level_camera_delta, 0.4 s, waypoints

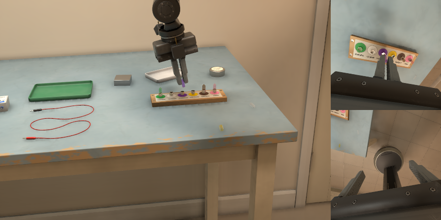R 413 170 1063, 0 100 0, 81 0 58, 110. L 32 427 1147, 18 98 4, 96 -18 20, 7. Camera 489, -1 41 91, 100 3 0

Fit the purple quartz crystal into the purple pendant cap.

R501500501 L496512500502495489493
